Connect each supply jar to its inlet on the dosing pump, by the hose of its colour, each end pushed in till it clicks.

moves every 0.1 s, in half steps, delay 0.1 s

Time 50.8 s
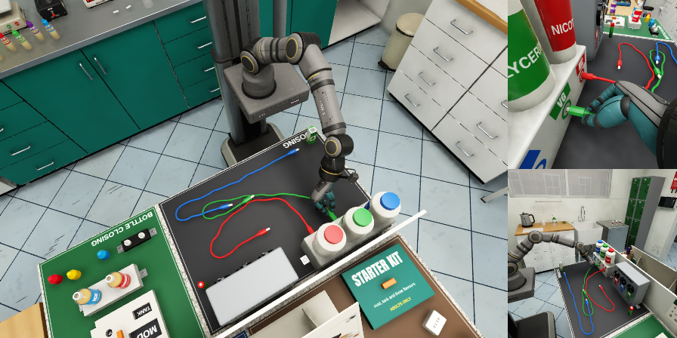C563 R547709319542577452410528467000t511531604i514547606m506536562e529645424

R518498485t505522490i504476487
R521498483t505521490i504475487m500500497
R524498480t505520491m500500497
R528500478
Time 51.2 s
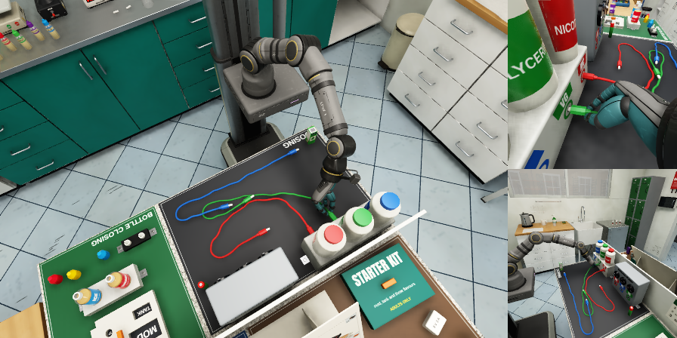C563 R547709319541578452409528468000t510535602i513548606m506537559e529646423

R531500475m500500497
hold
R528498478
Rm500500498
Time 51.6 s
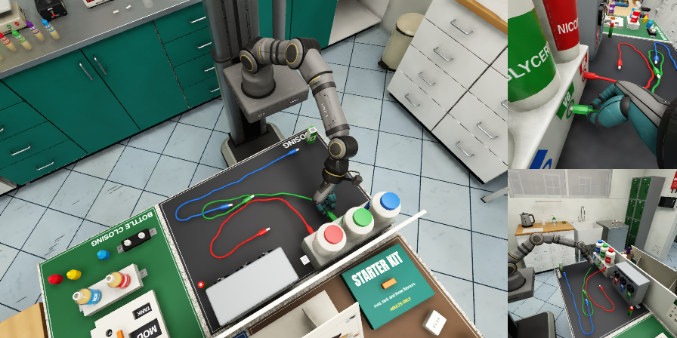C563 R548709318540578452409528469000t508539601i513552606m506537556e530648422

hold
R502504495500500500500
Rm500501498
hold
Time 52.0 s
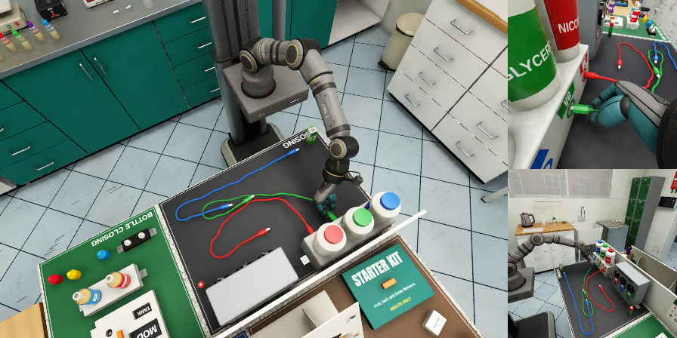C563 R548709318539579452409528470000t508539601i513551606m506537554e530648422

hold
hold
hold
R509498495
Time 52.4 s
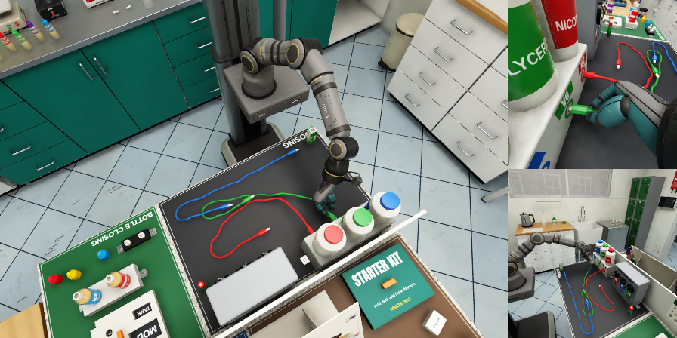C563 R547710318539579452408527470000t508538602i513548606m506538552e530647423

R507498495
R506500498
R504500499
hold
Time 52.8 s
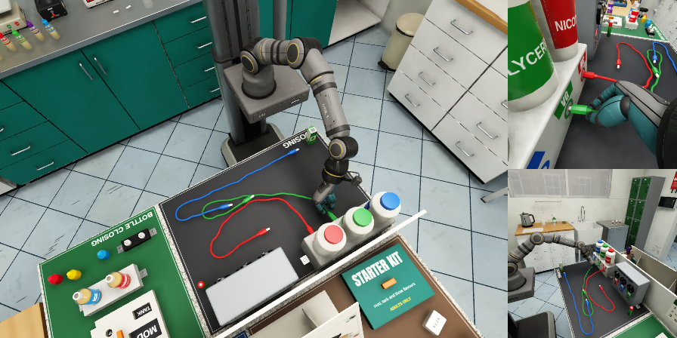C563 R547710319539579452409527470000t509538602i514546605m506538552e530647423

R503500501
R503498501
R501498502
Ri504478489
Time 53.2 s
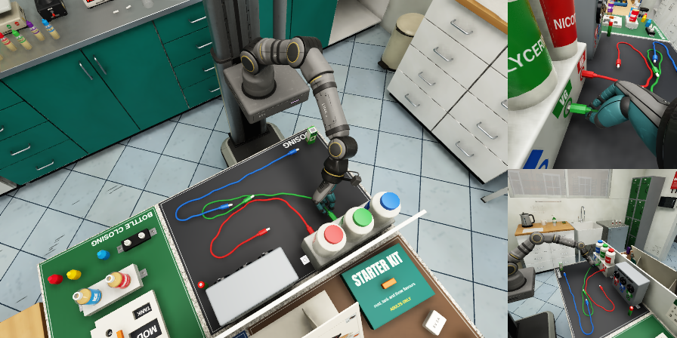C563 R547710319539579452409527470000t510538602i514544605m506538552e530646423

R499500503497494497500i504479489
R497498503494492496500
R499498503494494496500
hold
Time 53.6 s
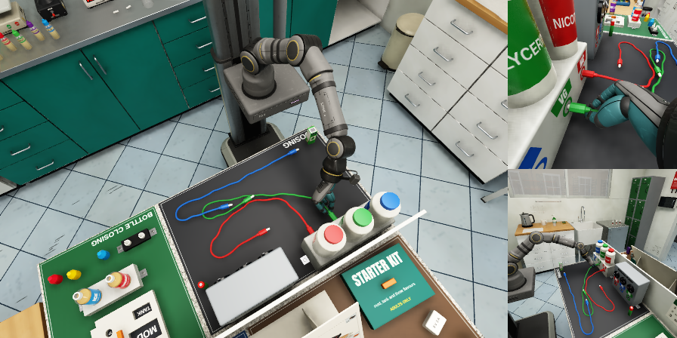C563 R547711319542577452410528467000t510538602i514543604m506538552e529645425

hold
Rt503494502i499503501m500499505
Rt505502500i501495498m500499509
Rt505511496i502486494m500499506
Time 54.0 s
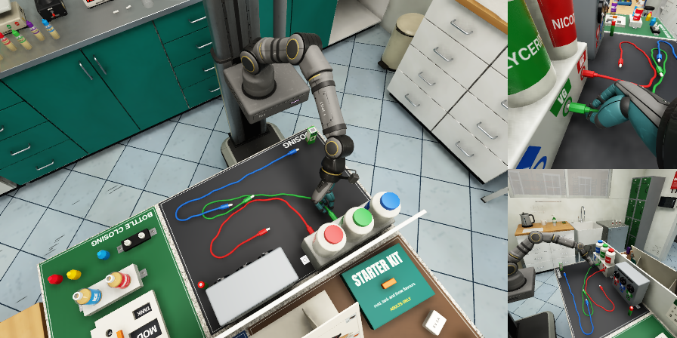C563 R547710320542576451410528466000t510536602i514544605m506536556e529644425

Rt505519491i504479489m500501500
Rt504517492i503480489m500500497
Rt503509495i501488493m500500499
R500498500t503495501i499502499m500499503
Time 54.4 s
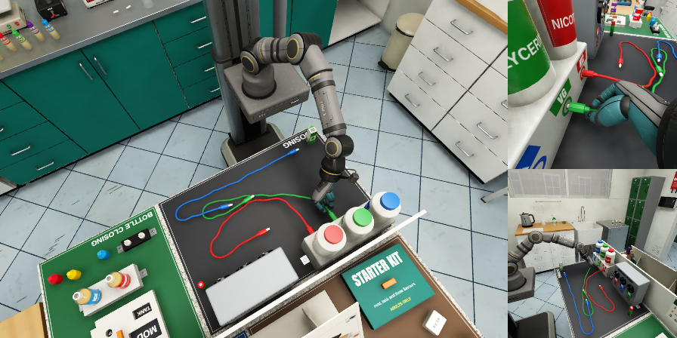C563 R547710320542577452410528466000t509539602i515543604m506537556e529645425

R497494503495500498500t503485503i498512501m499500505
R495490504492502497500t504483503i498513501m499500503
R494490502t502488502i499511501m500500503
Ri500505501m500500502
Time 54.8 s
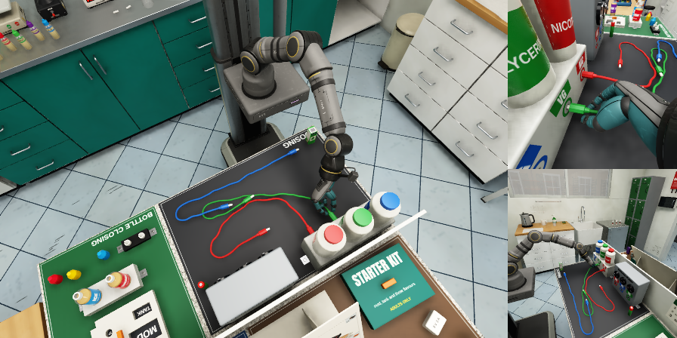C563 R547709320543574449410528466009t513524604i513555605m505536561e530643426

hold
hold
R494498500t500505500i500497500
R490496497500502500500t500506500i500494500
